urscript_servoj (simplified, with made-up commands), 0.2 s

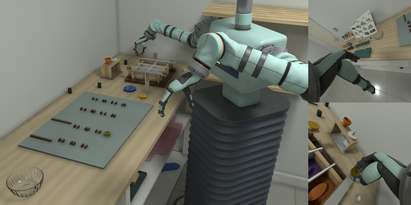R joints -27 53 60 67 91 -78 -6, 136 -793 107, 0 0 -100, 83 -56 0, 17, tips 12 24 104, 22 54 105, 5 52 105. L joints 72 88 -44 113 108 -93 73, 484 314 361, 0 0 -100, -100 0 0, 81, tips 13 10 103, 18 -89 104, 3 -90 105. Torso joints 293. Base. Camera 898 1032 828, -38 -79 -48, -91 42 2
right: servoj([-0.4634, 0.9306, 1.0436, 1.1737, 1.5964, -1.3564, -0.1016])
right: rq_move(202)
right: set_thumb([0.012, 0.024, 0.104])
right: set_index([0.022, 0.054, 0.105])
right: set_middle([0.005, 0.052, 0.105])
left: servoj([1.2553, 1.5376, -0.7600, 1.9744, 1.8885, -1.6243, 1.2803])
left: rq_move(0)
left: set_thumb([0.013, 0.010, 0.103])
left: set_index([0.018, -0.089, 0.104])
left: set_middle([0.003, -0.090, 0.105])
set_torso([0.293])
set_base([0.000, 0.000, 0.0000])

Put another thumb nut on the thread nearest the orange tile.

right: servoj([-0.4632, 0.9299, 1.0422, 1.1723, 1.5836, -1.3464, -0.1000])
right: rq_move(248)
right: set_thumb([0.017, 0.049, 0.094])
right: set_index([0.017, 0.036, 0.098])
right: set_middle([0.005, 0.044, 0.101])
